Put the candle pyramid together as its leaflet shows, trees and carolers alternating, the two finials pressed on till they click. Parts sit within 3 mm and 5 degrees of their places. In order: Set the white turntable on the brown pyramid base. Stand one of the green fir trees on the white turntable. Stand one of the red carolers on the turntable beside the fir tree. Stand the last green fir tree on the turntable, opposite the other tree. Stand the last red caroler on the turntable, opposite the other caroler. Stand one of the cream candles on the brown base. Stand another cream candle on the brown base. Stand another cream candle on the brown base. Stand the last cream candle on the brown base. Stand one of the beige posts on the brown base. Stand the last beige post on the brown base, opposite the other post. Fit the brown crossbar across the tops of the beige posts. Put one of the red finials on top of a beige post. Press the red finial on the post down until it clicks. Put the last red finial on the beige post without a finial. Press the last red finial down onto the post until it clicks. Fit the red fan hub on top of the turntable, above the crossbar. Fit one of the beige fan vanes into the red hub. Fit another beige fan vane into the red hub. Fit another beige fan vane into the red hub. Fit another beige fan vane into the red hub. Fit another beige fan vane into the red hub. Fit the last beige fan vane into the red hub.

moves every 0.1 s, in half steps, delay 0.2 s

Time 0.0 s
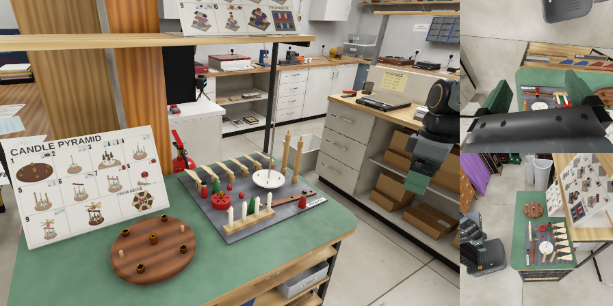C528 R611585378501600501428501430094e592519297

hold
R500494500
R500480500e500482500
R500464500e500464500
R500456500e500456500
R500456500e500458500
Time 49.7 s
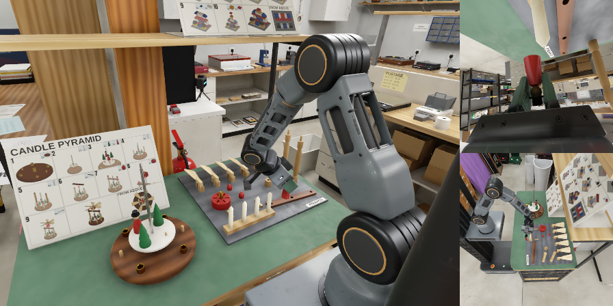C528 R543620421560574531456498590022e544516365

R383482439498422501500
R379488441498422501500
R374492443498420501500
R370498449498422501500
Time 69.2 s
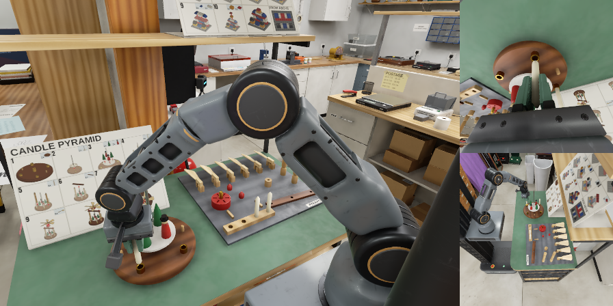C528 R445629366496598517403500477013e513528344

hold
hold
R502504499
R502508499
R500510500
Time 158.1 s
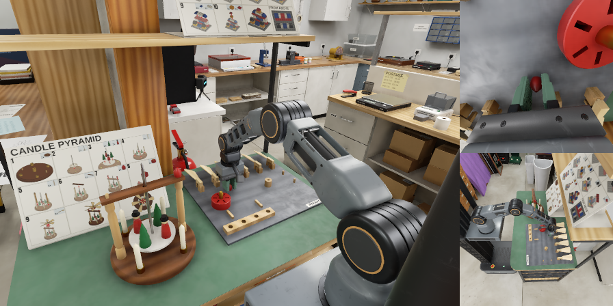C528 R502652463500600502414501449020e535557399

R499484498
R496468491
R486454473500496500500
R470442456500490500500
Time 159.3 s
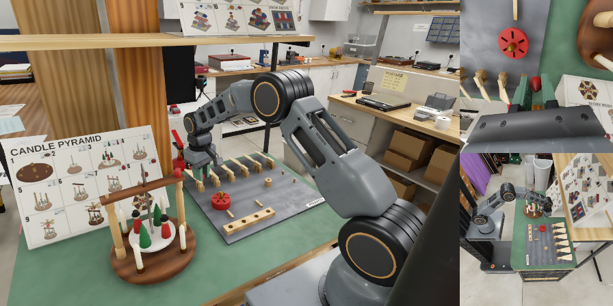C528 R473621435501600502439502420020e525536378

R414444430497466499500
R413444428497468499500
R419448426500472500500
R421446421500478500500
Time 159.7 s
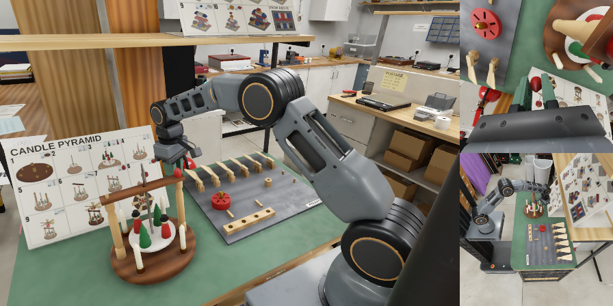C528 R454608419501600501461502408020e518535370

R424448417500488500500
R431454413
R438456404
R449458399
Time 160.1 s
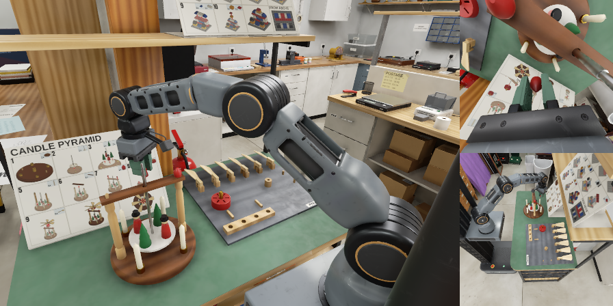C528 R437597401501600502471502404020e511537362

R461466401
R475478416
R486492441
R494504468
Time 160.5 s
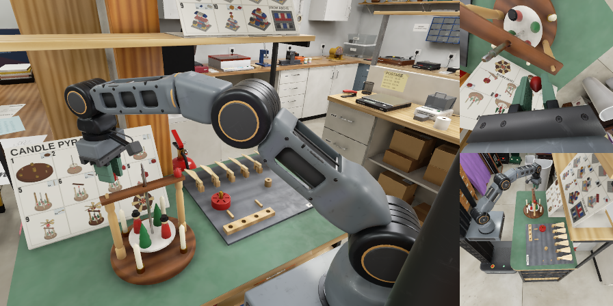C528 R428589378501600502471502404020e508536353

R500516487
R500520496
R500512500
hold
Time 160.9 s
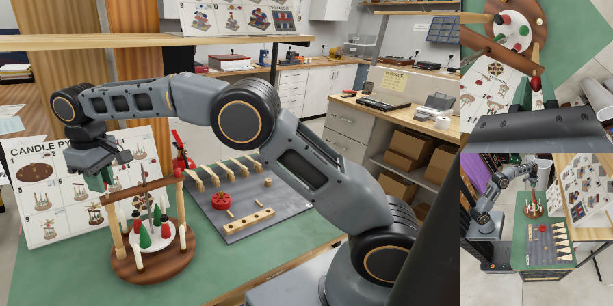C528 R427592376501600502471502404020e508536351

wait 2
R503500501
R505504502499500503500
R508506504500500504500
R508508504
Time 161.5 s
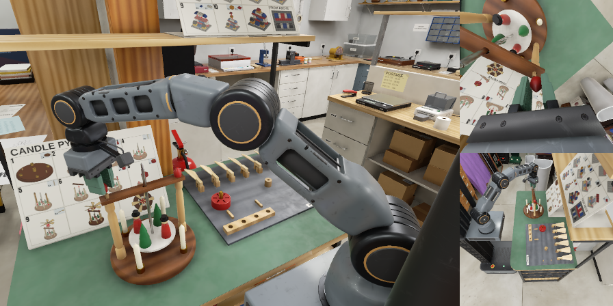C528 R428592376501600502471502404020e508535351

R503508501499500503500
R500510500
R501510502
R501510502
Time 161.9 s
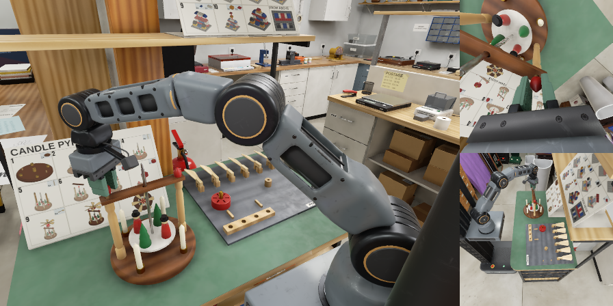C528 R429594376498600501471501404020e510534351

hold
R500502500
hold
hold
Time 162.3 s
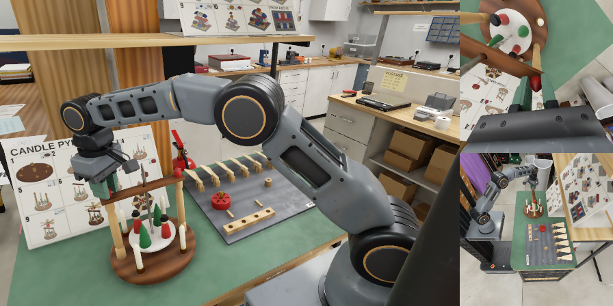C528 R429596376498600501471500404020e509534351

R500500500500500500510
R500500500500500500509
hold
hold
R500498500
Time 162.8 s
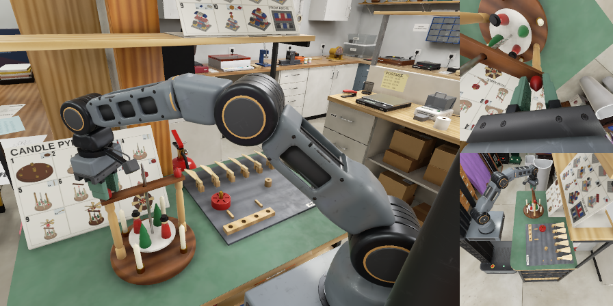C528 R429596376498600501471500404030e509534351

R500490500
R500482500
R502476499
R502478499
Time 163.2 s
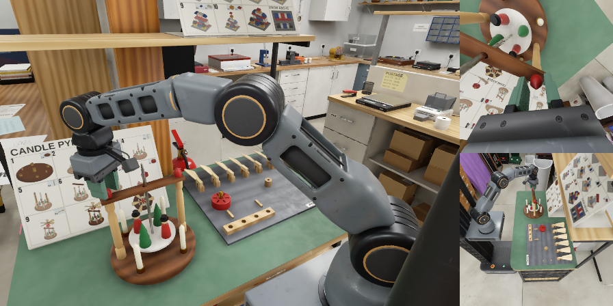C528 R429594376498600501471500404029e510534351

R500486500499500498500
R499494498499500496500
hold
hold
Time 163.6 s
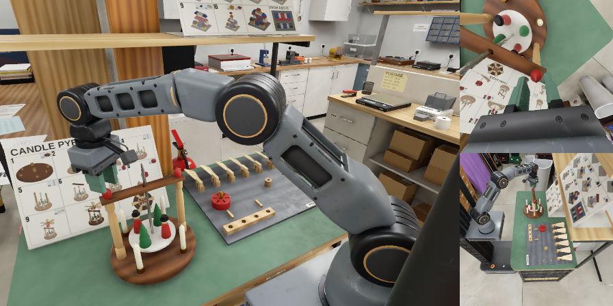C528 R429591376500600501471500404029e509534351

R502500499500500500481
hold
hold
hold
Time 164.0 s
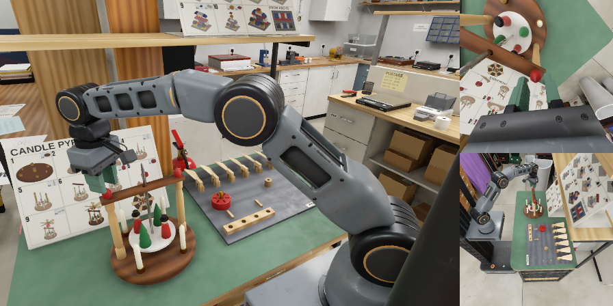C528 R429591376500600500471500404024e509534351

hold
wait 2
R501502502
R501506502
R501510502501500502500
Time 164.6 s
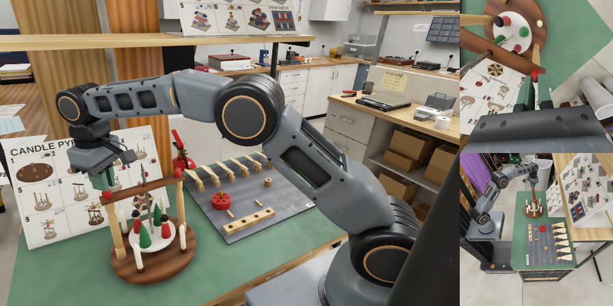C528 R429591376500600500471500404010e509534351

R500512500
R502512499
R500514500
R500518500
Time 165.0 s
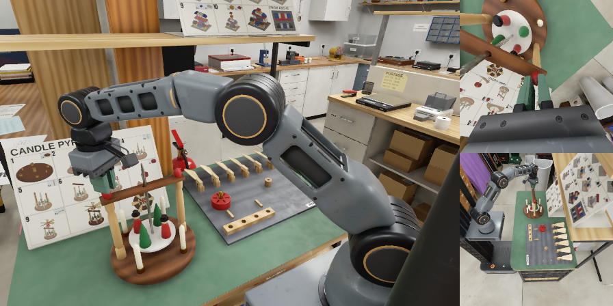C528 R429593376499600501471500404010e510534351

R500522500
R500524500
R500524500
R500518500
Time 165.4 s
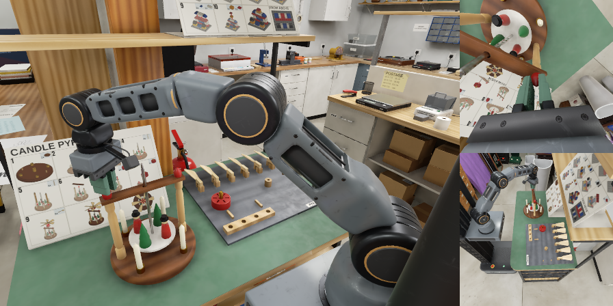C528 R429594376498600501471501404012e510534351

R500512500
R500506500
R502500499
hold
R500500500
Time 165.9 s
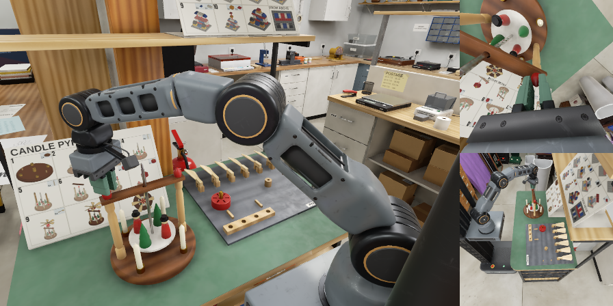C528 R429594376499600501471500404012e510534351

hold
hold
R500502500500500500523
hold
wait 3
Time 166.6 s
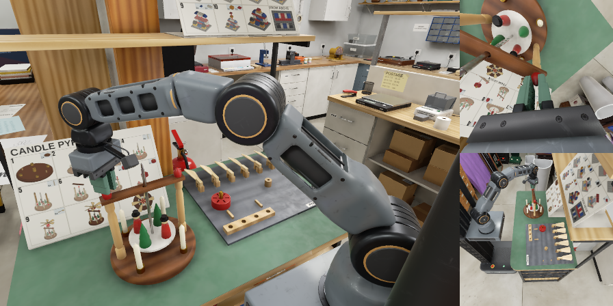C528 R429593376499600501471500404018e510534351

hold
hold
R500492500
R501478502
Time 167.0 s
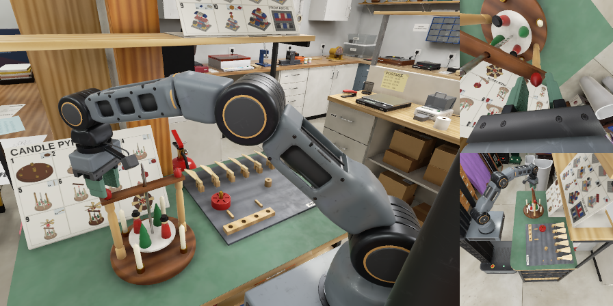C528 R429594376499600501471500404033e510534351

R504472511
R510476526
R522486552
R534502579
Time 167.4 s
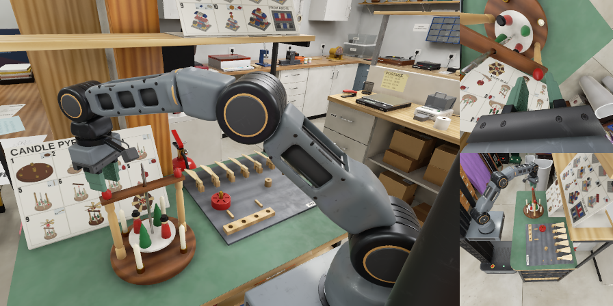C528 R430589379499600501471501404033e510533352

R545516598
R552528604
R560534602
R566540595
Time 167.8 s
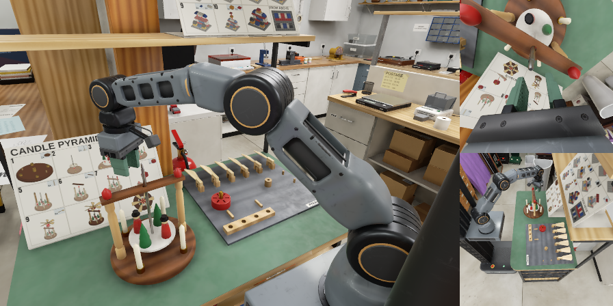C528 R439592399499600501471500404033e515533360

R575546587500508500500
R584550575500518500500
R589554561502532499500
R594558552502550499500
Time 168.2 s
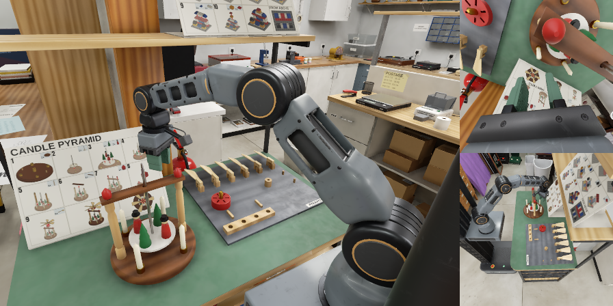C528 R456602418499600500465500406033e521531368

R594562546499560498500
R596566545499564498500
R589568543500554500500
R584572547500542500500
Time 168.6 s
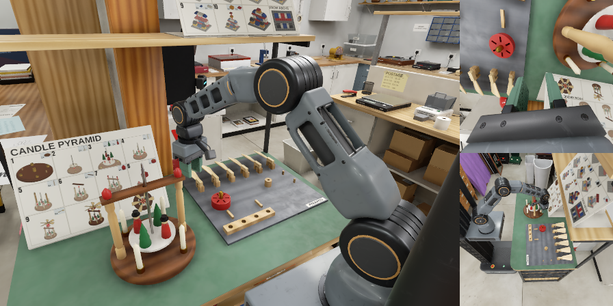C528 R477616429500600500429500429033e529529374

R573572545500528500500
R555566539
R533552524
R514540510
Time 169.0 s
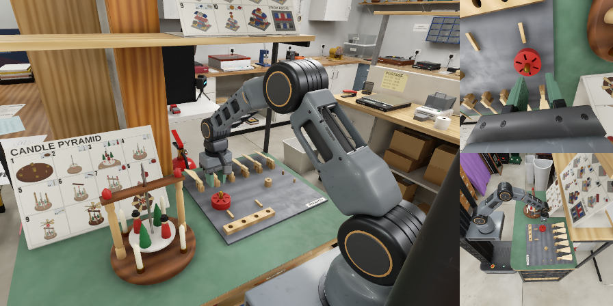C528 R492631438499600500415499447033e533533382

R503524503502500499500
hold
hold
R499500498500500500496
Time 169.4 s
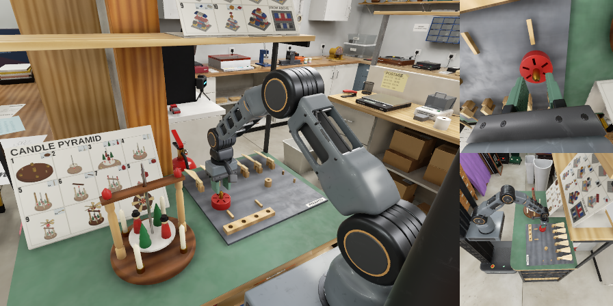C528 R494637440499600501416500446033e533536384

R499506498
R500516500
R500528500
R500534500499498498500
R500530500
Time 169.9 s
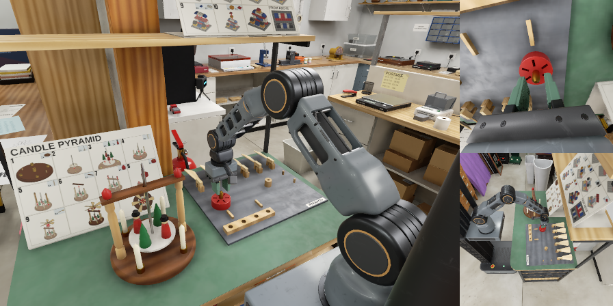C528 R494639440500600501416500446029e532538385

R498520501
R500510500
hold
hold
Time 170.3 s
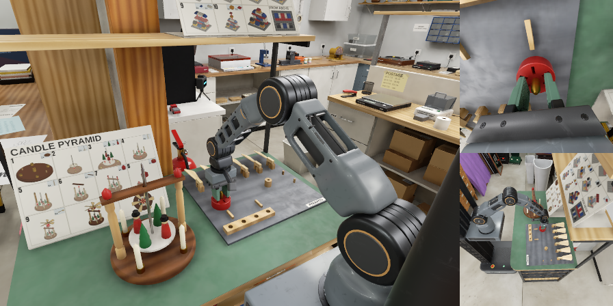C528 R494645440500600500416501446029e531541387

hold
R500500500500500500479
hold
hold
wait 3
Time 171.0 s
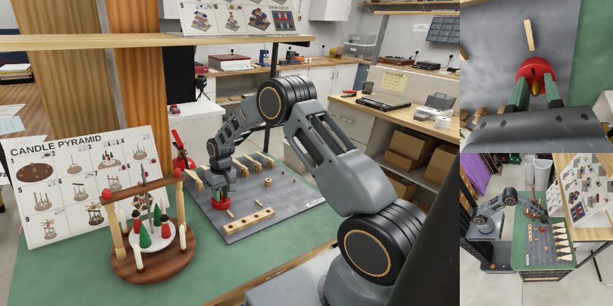C528 R494645440500600500416501446020e531541387

hold
hold
R500492500
R500480500
R493462492
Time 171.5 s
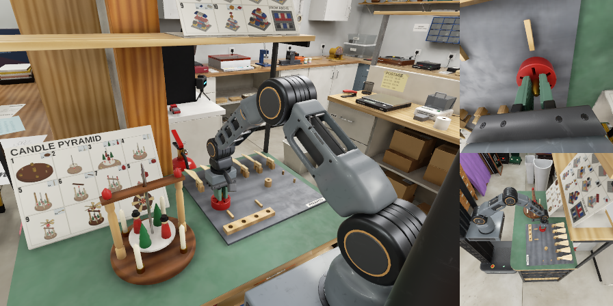C528 R494645440500600500416501446014e531540387

R480444482500496500500
R468424471500488500500
R459404464500476500500
R455394459500470500500
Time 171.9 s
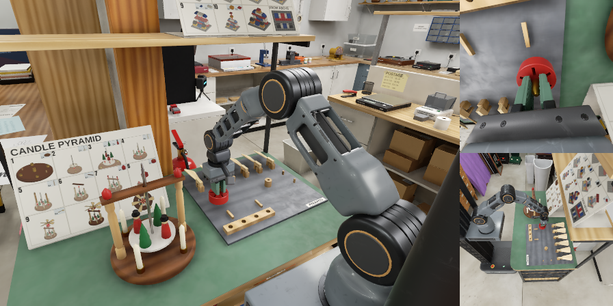C528 R490633436500600501418501442014e532534381

R452392456500466500500
R452392456498466501500
R455390459498466501500
R455388459500466500500
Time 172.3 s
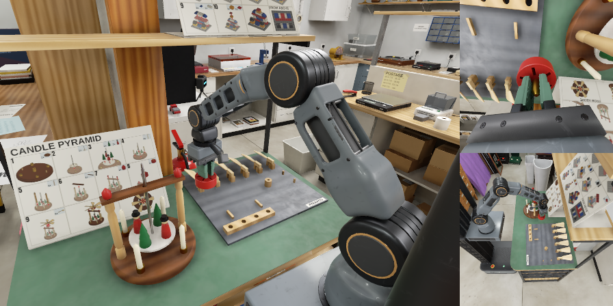C528 R480609427500600501435501424014e533524370

R455390459499466498500
R452394452499464498500
R448404441500466500500
R441420428498468501500
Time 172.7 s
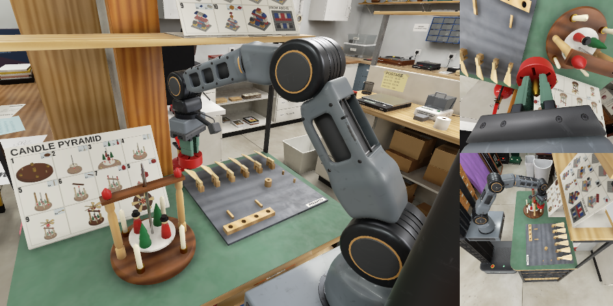C528 R468582415501600501460501408014e533520363

R435438418498470501500
R433456414500476500500
R437468417500486500500
R449482434
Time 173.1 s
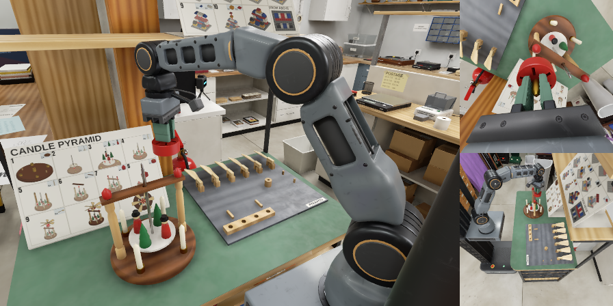C528 R456570399500600501478501402014e528520356

R467496457
R483510477
R494520489
R499520498
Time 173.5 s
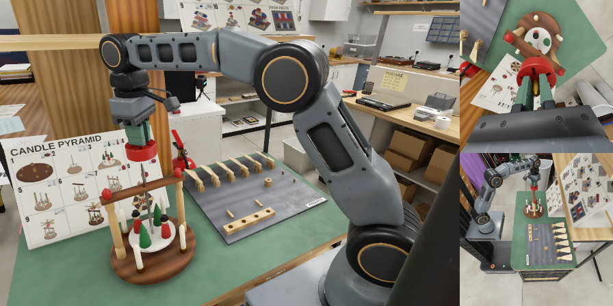C528 R448570388500600501480501402014e524521353

R501510502
hold
hold
hold
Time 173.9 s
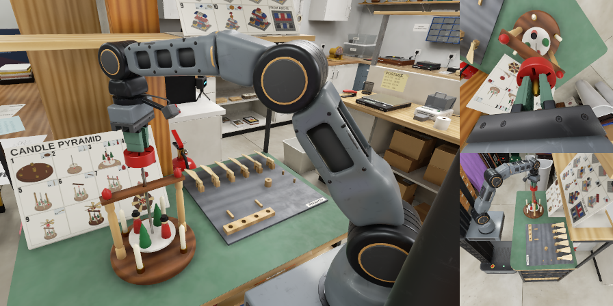C528 R447572389500600501480501402014e524521353

R503504501
R503508503499498498500
R501510504
R501510502
R500510500
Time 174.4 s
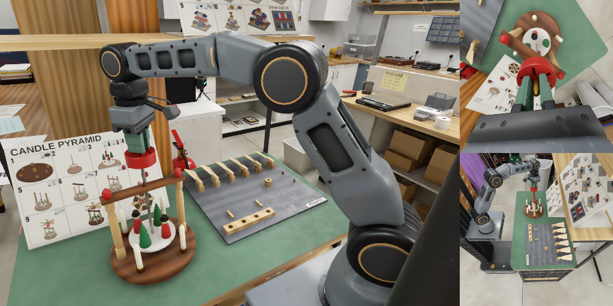C528 R448574389501600500481501402014e524522353

R502510499
R500512500
R500512500
R500512500
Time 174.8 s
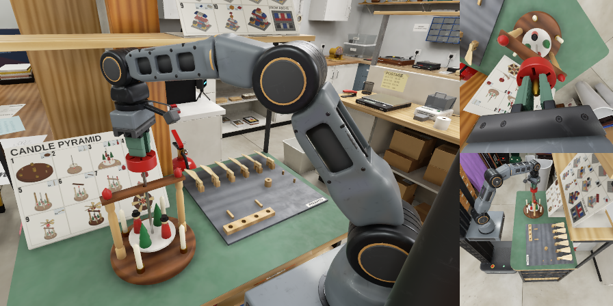C528 R448576389501600500481501402014e524522353

R500510500
R500506500
hold
hold
